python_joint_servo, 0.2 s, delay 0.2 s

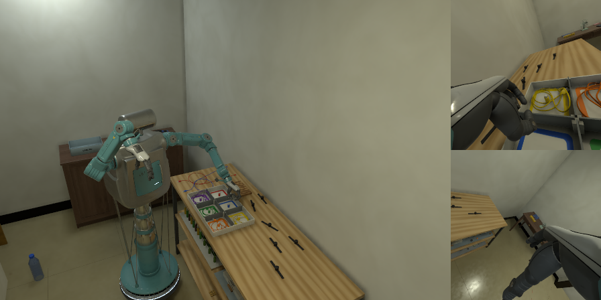R joints 115 31 -50 71 66 -115 30, 504 -257 639, 0 0 -100, 100 0 0, 96, tips 15 -12 123, 21 106 124, 4 106 125. L joints 22 75 -51 94 29 -16 76, 472 438 96, 25 -29 -93, -94 -29 -16, 7, tips 18 -31 106, 18 -63 108, 7 -44 74. Torso joints 445. Base. Camera 1611 -916 1406, -60 66 -46, 73 68 3
right.servo_j([2.006, 0.544, -0.869, 1.239, 1.144, -2.011, 0.520])
right.gripper.move(0.096)
right.move_thumb(0.015, -0.012, 0.123)
right.move_index(0.021, 0.106, 0.124)
right.move_middle(0.004, 0.106, 0.125)
left.servo_j([0.388, 1.301, -0.895, 1.640, 0.513, -0.286, 1.331])
left.gripper.move(0.007)
left.move_thumb(0.018, -0.031, 0.106)
left.move_index(0.018, -0.063, 0.108)
left.move_middle(0.007, -0.044, 0.074)
torso.move(0.445)
base.move(0.000, 0.000, 0.000)

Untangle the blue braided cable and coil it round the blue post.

right.servo_j([2.003, 0.543, -0.872, 1.225, 1.140, -2.003, 0.509])
left.servo_j([0.403, 1.294, -0.905, 1.635, 0.525, -0.293, 1.317])
left.gripper.move(0.008)
left.move_middle(0.007, -0.043, 0.074)
base.move(-0.041, 0.016, 0.000)
